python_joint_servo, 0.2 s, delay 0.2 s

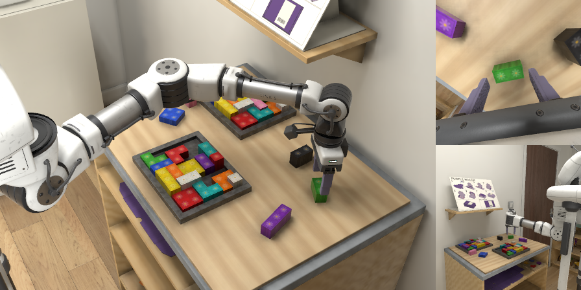R joints -20 96 92 71 -96 -90 -22, 843 -166 70, 0 0 -100, 48 88 0, 69. Torso joints 631. Base. Camera 148 -792 953, 41 64 -65, 84 -54 0
arm.servo_j([-0.354, 1.676, 1.602, 1.244, -1.677, -1.575, -0.387])
arm.gripper.move(0.069)
torso.move(0.631)
base.move(0.000, 0.000, 0.000)

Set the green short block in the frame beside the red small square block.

arm.servo_j([-0.356, 1.657, 1.609, 1.247, -1.662, -1.561, -0.388])
